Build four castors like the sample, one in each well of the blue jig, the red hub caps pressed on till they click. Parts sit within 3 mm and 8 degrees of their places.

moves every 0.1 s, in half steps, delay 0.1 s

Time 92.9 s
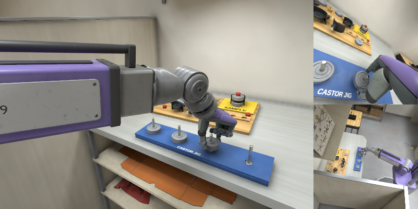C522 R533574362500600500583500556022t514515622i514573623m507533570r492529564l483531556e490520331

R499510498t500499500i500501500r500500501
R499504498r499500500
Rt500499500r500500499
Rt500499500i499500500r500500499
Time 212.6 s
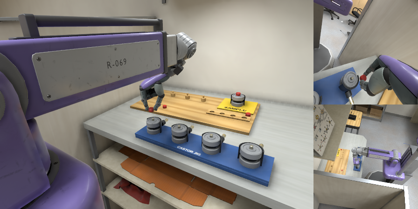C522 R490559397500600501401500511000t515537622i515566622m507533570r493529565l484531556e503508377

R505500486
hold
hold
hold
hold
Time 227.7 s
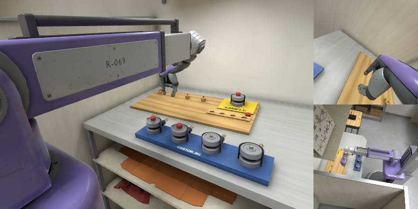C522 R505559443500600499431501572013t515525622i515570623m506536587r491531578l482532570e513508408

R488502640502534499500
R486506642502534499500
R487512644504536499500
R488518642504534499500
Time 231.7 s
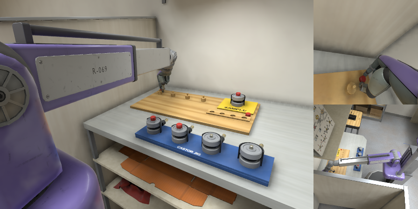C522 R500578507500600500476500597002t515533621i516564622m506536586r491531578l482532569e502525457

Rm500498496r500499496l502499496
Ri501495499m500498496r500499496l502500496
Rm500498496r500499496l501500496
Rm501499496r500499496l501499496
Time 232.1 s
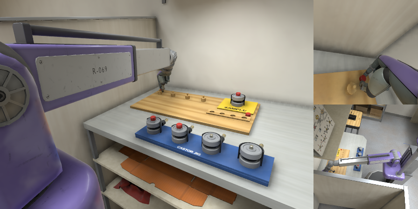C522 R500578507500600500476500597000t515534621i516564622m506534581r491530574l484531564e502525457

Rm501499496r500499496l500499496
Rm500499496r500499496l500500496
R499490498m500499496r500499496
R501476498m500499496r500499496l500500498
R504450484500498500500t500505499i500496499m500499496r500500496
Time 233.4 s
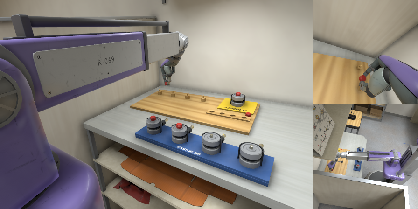C522 R508559472501600501460499592000t515534621i516564622m507534576r492529569l483531561e511509422

R532500365498482501500t500506498m500499496
R532498365499482502500m500500496r500500496l500500498
R533498367498480501500i501493499m500500497
R533500367498480501500r500500497
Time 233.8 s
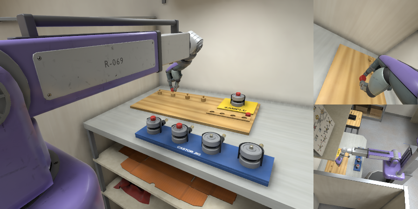C522 R514559445500600501449499586000t515535621i515564622m507533572r492529566l483531558e518508399

R532500365498480501500
R532500365498482501500t501508498i501491498
R534500363498482501500
R533500367498480501500
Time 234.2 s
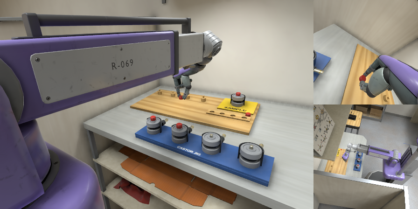C522 R520559418500600501438499578000t515534621i516563622m507533570r492529564l483531557e524508377

R533500367498480501500
R531500368496482499500
R530500366496482499500
R530500372498482501500
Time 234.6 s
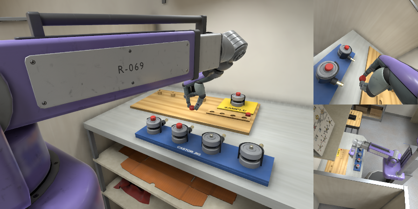C522 R526559392500600501428500570000t515534622i516563622m507533570r492529564l483531557e529508357

R530502380498482501500
R525502400498484501500
R519500423498488501500
R513500449
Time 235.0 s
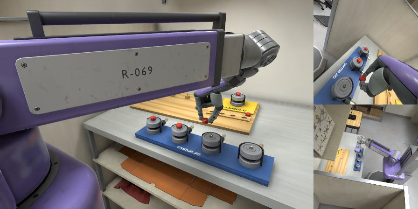C522 R532559370500600501421499561000t515534622i516563622m507533570r492529564l483531557e534508342

R509500471496496499500
R503500489
R501500496
hold
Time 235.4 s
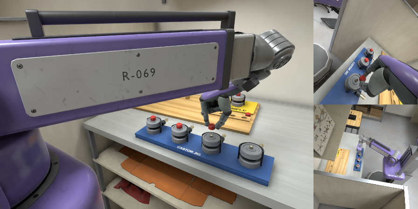C522 R533559364500600500419500559000t515534622i516563622m507533570r492529564l483531557e535508340

hold
hold
hold
R499500502
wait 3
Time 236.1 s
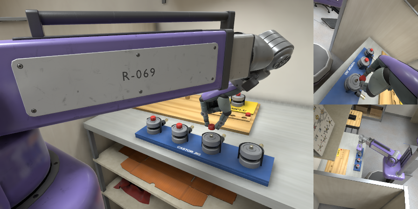C522 R533559365500600500419501559000t515534622i516563622m507533570r492529564l483531557e535508340

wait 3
R498504494
R498508492
R497510490
R499508490
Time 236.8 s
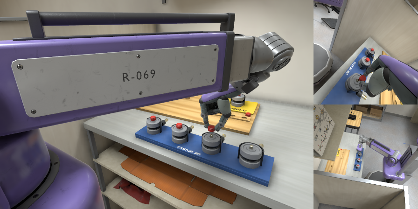C522 R533561364500600500419500559000t515534622i516563622m507533570r492529564l483531557e535509340

R500506492
R498504494
R499504498
R499506498
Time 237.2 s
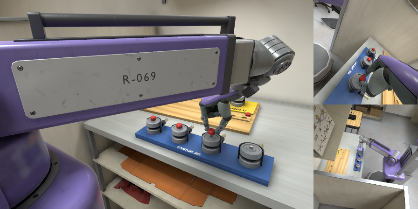C522 R532562362500600500419501559000t515534622i516563622m507533570r492529564l483531557e534511338

R500508500
R500508500
Rt501510497l501500500
hold
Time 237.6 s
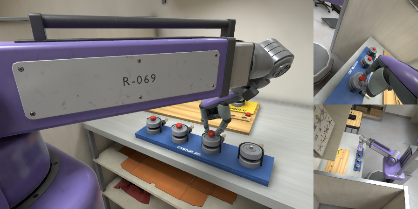C522 R533564363500600500419501559000t515534622i516563622m507533570r492529564l483531557e534512339

hold
R499502498t501505499i501496500
R498504499t500499500i500499500r500500501l500500501
Ri500500499r500500501
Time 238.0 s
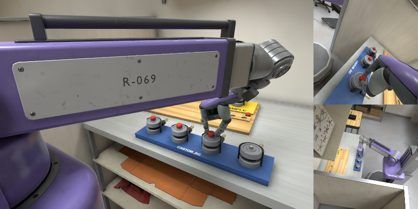C522 R532564362500600500419501559000t515534622i516564623m507533570r493529564l483531557e534512338

R500500500t500498500i500500499r499500500
Ri500501500r500500499
Rt500499500i500502500
Rt500496500i500505500
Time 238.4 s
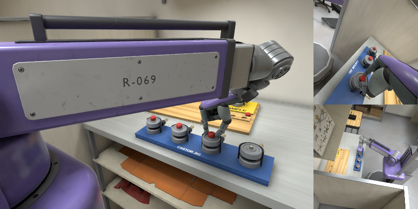C522 R532565363500600500419501559002t515532622i516565623m507533570r493529565l483530557e534512339

Ri500504500
Rt500495500m500500503r499500503l500500504
Rt501496500i500502500m499501510r499499506l500501509
R499498498m500501507r499501509l500501507
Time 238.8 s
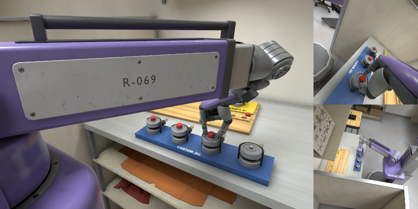C522 R532565363500600500419501559008t514528622i516569623m507533572r492529566l482530559e534512339

R499488498t500498500m499502510
R500476500m500502507r500502505l500500505
R501472502t500499500m500502507r500501503l500500505
R506476507m500501503r500501503
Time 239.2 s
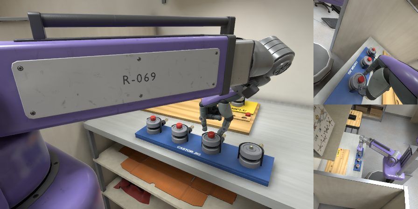C522 R532562363500600500419501559012t515526622i516570623m506535583r492530575l482531566e534511338

R525486524m500501503r499501502l500501502
R548496549l500501502
R574500575
R591500594
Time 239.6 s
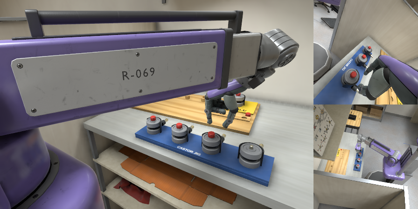C522 R541559372500600499419501559013t515525622i516570623m507536587r491531578l482532570e544508347

R600504602502500499500
R601508606
R601514606
R600518604
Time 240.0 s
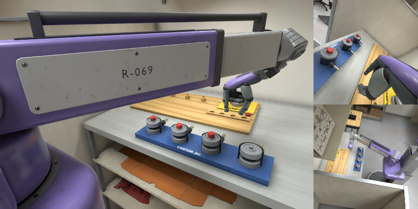C522 R559561390500600499419500559013t515525622i516570623m507536587r491532578l482532570e560509362

R595522599502500499500
R586522589
R571520572
R551516551
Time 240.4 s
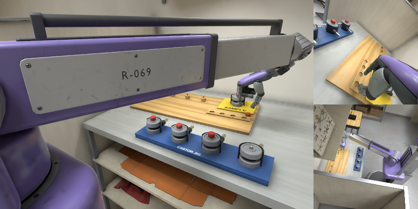C522 R580566411499600499419500559013t515525622i516570623m507536587r491532578l482532570e583514384

R529510530
R514504513
hold
hold
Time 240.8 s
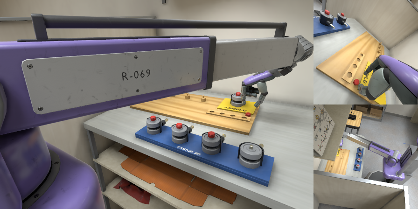C522 R584567415500600500419500559013t515525622i516570623m507536587r491532578l482532570e587516388

R499498498
hold
hold
hold
hold
hold
R498496499
hold
hold
R499498498
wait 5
R498502499
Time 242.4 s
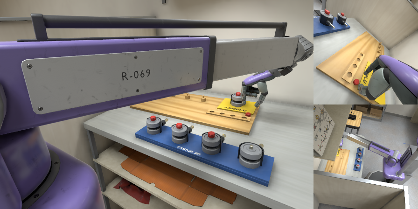C522 R584567415500600500419500559013t515525622i516570623m507536587r491532578l482532570e587515388

R497508497
R497522497
R499534496
R499540498
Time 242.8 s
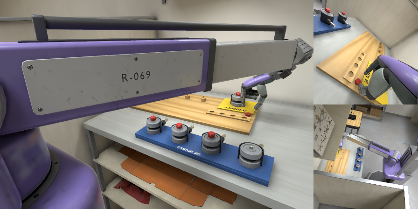C522 R583572415500600500419500559013t515525622i516570623m507536587r491532578l482532570e587519388

R498538499t500502500i500499500
R498528499t500505500i500496500
R499516498
Rt500505500i500495500
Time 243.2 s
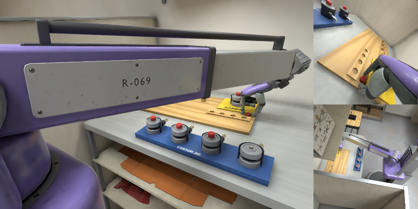C522 R583578415500600500419500559008t515528622i516567623m507536587r491532578l482532570e587525388

Rt500504500i500495499
R498502501t500504500i500495499
Rt500505500
Rt500505500i500501501
